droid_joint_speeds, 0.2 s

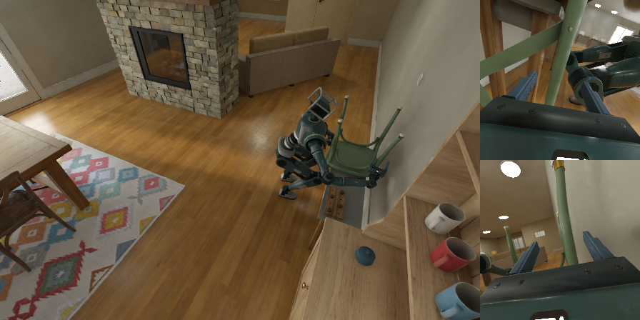R joints 41 63 -34 76 5 66 -92, 534 -339 863, 35 82 44, 93 -36 -7, 86. L joints 21 52 -59 56 -26 94 -130, 315 280 445, -14 -99 -5, -99 14 7, 86. Torso joints 80. Base. Camera -266 -1763 2033, -15 71 -69, 98 20 0

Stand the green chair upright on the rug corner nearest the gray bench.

[0.02, 0.01, 0.00, 0.01, 0.00, -0.01, 0.02, 0.22, 0.00, 0.03, -0.01, 0.05, 0.02, -0.02, 0.01, 0.22, -0.092, 0.000, 0.000, 0.00]
